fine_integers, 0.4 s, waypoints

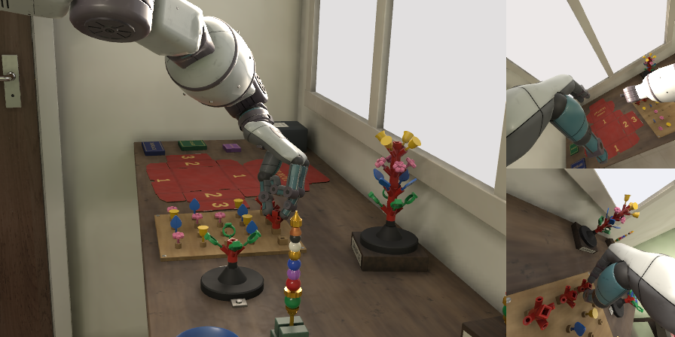R 810 -60 53, -21 -28 -94, 61 -79 10, 7, tips 21 38 153, 23 77 155, 9 54 93. L 611 251 537, 0 0 -100, -100 0 0, 119, tips 22 14 152, 30 -130 154, 6 -130 154. Camera 481 -1182 463, 23 93 -27, 97 -24 2
81049,-5990,5324,27620,9148,-4270,696,2141,3845,15336,2338,7747,15514,870,5413,9278,61065,25127,53703,22212,-22197,19,11900,2152,1363,15191,2990,-12960,15360,581,-13011,15448

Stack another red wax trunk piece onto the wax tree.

81049,-5995,5333,27620,9148,-4271,0,2138,4643,15309,2428,7109,15532,868,5417,9294,61057,25128,53709,22211,-22199,21,11900,2152,1363,15191,2990,-12960,15360,581,-13011,15448
